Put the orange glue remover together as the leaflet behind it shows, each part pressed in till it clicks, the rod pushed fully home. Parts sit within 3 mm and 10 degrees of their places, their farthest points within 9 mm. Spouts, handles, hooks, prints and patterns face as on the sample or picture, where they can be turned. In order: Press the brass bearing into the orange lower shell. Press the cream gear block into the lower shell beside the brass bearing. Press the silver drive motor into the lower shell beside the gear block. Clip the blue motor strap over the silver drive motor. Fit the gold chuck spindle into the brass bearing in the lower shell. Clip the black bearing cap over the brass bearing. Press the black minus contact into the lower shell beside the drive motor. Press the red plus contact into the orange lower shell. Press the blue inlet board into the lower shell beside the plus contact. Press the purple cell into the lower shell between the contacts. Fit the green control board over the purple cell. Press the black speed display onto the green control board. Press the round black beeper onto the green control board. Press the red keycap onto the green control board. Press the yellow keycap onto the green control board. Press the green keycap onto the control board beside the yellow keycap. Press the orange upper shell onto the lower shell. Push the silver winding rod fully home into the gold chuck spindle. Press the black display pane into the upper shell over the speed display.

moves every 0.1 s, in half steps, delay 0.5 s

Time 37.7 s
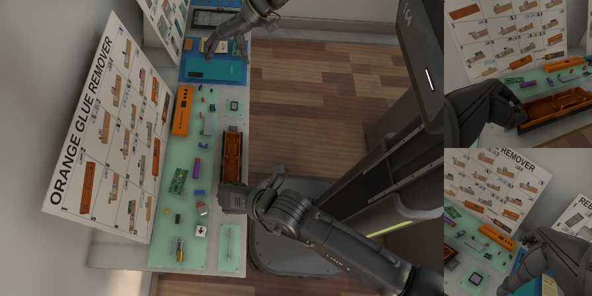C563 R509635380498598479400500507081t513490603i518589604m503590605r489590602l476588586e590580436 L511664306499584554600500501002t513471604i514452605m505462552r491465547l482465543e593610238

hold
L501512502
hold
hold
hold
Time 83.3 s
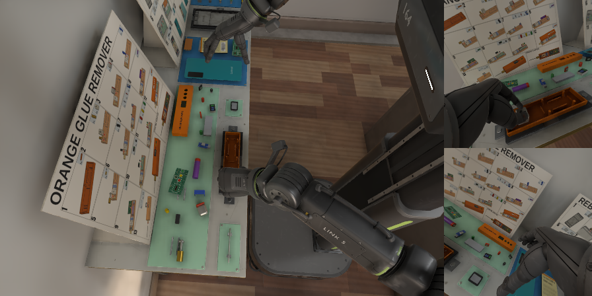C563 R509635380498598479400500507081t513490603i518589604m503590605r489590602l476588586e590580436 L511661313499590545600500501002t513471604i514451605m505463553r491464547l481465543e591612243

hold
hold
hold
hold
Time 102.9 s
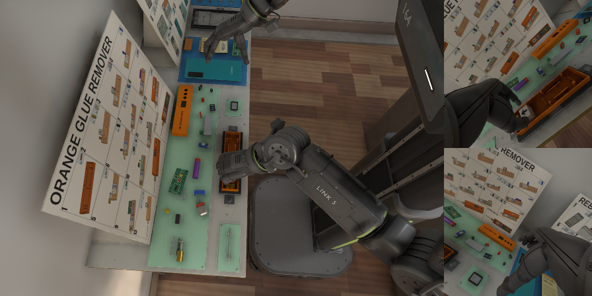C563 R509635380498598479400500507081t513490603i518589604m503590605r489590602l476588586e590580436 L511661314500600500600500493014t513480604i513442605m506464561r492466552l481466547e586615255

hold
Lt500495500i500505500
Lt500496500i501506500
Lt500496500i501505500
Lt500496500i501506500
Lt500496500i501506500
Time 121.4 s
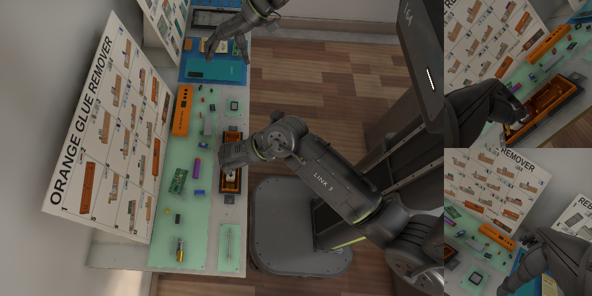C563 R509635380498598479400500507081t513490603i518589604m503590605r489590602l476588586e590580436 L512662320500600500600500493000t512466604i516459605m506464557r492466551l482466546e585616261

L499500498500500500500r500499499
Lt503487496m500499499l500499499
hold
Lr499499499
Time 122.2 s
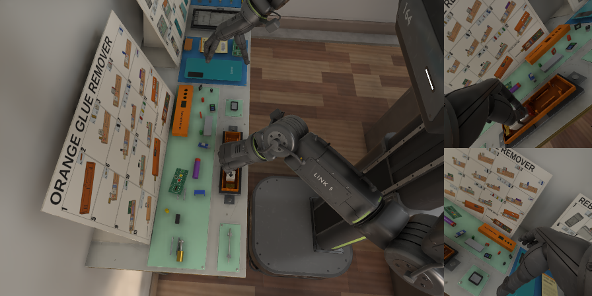C563 R509635380498598479400500507081t513490603i518589604m503590605r489590602l476588586e590580436 L511662321500600501600500493000t511466604i514459605m506462553r492464548l482465543e585616261

Lt502495498i499502499m500501503r500501502l501501502
Li499501499m500501504r500502504l501502503
L501502497t502496499i501500500r500502502
L502508495t502502500i500495501m500500504r500501503l501501503
L502512493t501509500i498487501m499500505r500500504l500500503
Lt501513500i498484501m499500505r500500504l500500503
Lt501513500i498484499r500500503
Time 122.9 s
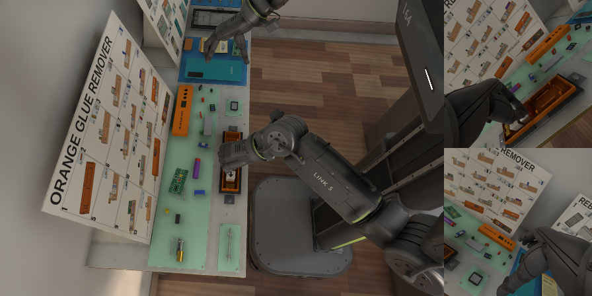C563 R509635380498598479400500507081t513490603i518589604m503590605r489590602l476588586e590580436 L511662321500600500600500493000t510466604i515460605m506463554r491464548l482465544e585616261

Lt501507500i498484500m500500501l500500501
Lt500502500i497484501l500500501
Lt500499500i496484502
L499504496i495485503
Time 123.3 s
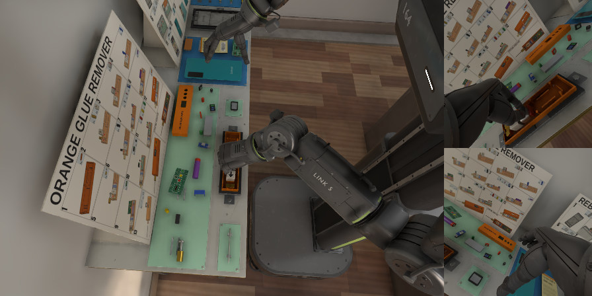C563 R509635380498598479400500507081t513490603i518589604m503590605r489590602l476588586e590580436 L511662321500600501600500493000t511468604i515457606m506464559r491466552l482467547e585616261

L499492498i499499501
L499482496i501506501
L495472491504498501500
L486468479511496500500
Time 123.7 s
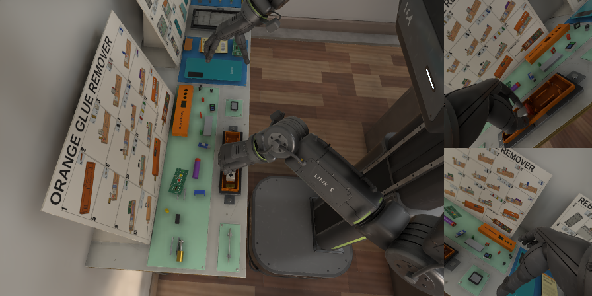C563 R509635380498598479400500507081t513490603i518589604m503590605r489590602l476588586e590580436 L512663320500600500600500492012t512479604i514446603m505464562r491466555l482467550e585616261

L471472459519494500500i500502500
L458482441529492498500
L444492424537490498500
L437498416542488498500
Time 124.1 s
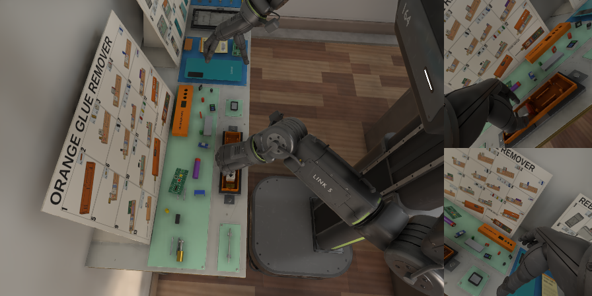C563 R509635380498598479400500507081t513490603i518589604m503590605r489590602l476588586e590580436 L511663320500600500600500493015t512478604i512438605m505464562r491466555l482467550e585616261

L433502411544488499500t501499500
L437502416543488502500
L445502426537490502500
L459500442529492503500
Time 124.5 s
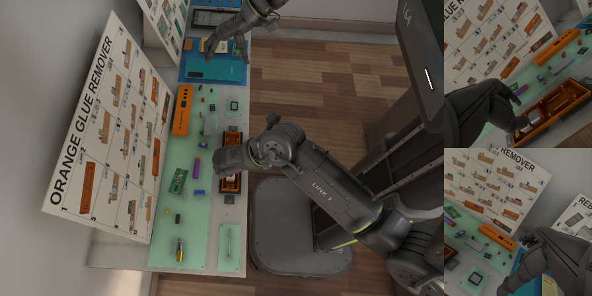C563 R509635380498598479400500507081t513490603i518589604m503590605r489590602l476588586e590580436 L507659314501599511600500496013t512478604i513442606m505464562r491466555l482467550e584615254

L474500462
L486500479509496501500
hold
hold
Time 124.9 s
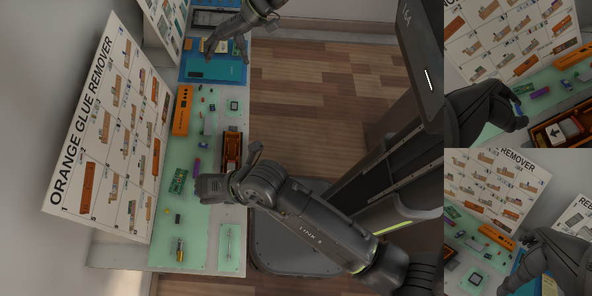C563 R509635380498598479400500507081t513490603i518589604m503590605r489590602l476588586e590580436 L498659304500595530600499501012t513478604i513442606m505464562r491466555l482467550e581614245

hold
hold
hold
hold
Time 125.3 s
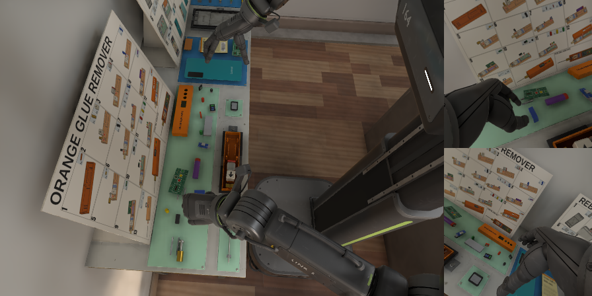C563 R509635380498598479400500507081t513490603i518589604m503590605r489590602l476588586e590580436 L492659297498591542600500504012t513477604i513442606m505464562r491466555l482467550e579612239

L503500501
L504502505
L503504514
L502510525
L501516527
L502522525501502502500
L501522515
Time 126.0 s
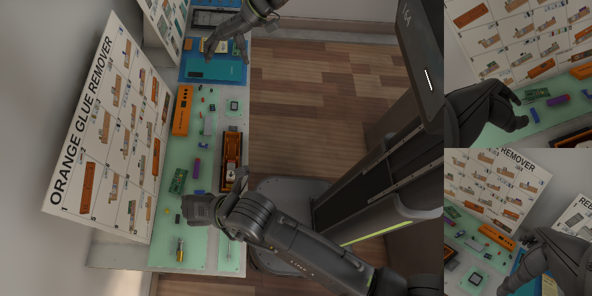C563 R509635380498598479400500507081t513490603i518589604m503590605r489590602l476588586e590580436 L492659297498591542600500505012t513477604i513442606m505464562r491466555l482467550e579612239

L503522508
L503514501500500500500
L502510499
hold
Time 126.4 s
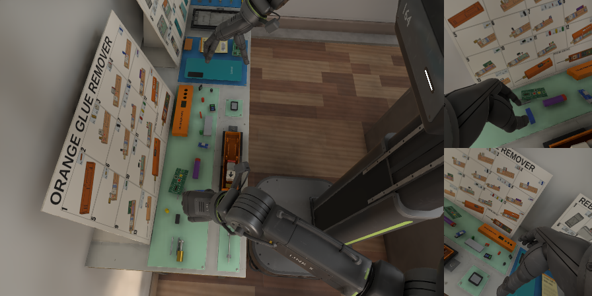C563 R509635380498598479400500507081t513490603i518589604m503590605r489590602l476588586e590580436 L492660300498591542600500505012t513477604i513442606m505464562r491466555l482467550e579613241

hold
hold
hold
hold
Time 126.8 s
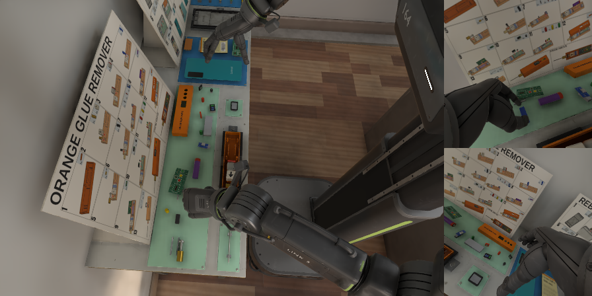C563 R509635380498598479400500507081t513490603i518589604m503590605r489590602l476588586e590580436 L492664302498591542600500504012t513477604i513442606m505464562r491466555l482467550e579613243

hold
Li500502500
Lt500497500i501505500
hold
Lt500497501i500504500
Lt500498500i500504499
Lt500497499i500506498m500500498r500500498l501500498
Lm500500497
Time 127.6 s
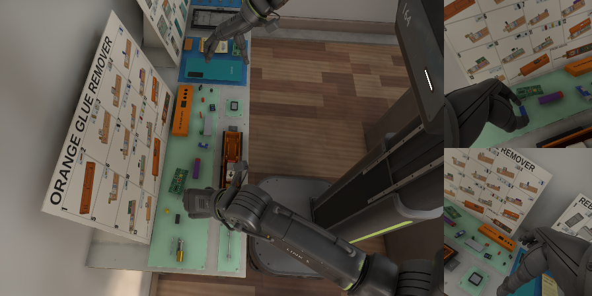C563 R509635380498598479400500507081t513490603i518589604m503590605r489590602l476588586e590580436 L492664302498591542600500504011t513477604i513443606m505464562r491466555l482467550e579613244

Lt500494499i501507499r500500498
Lm500500497r500500498l500500498
Li501505499r500500498
Lr500500498l500500498
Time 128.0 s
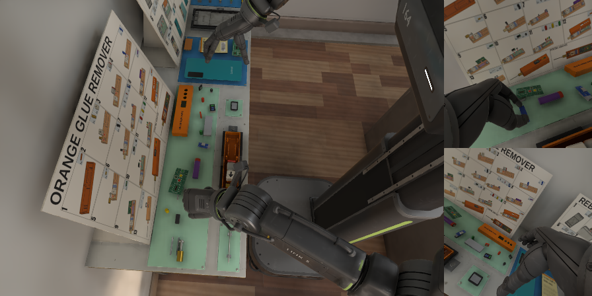C563 R509635380498598479400500507081t513490603i518589604m503590605r489590602l476588586e590580436 L492664302498591542600500504008t513476605i513446606m505464562r491466555l482467550e579613244

Lt499496499i500504499m500499499r500499498l500499499
Lt499497499
Lt499498499i500503499
Li500502499m500500501r500500501
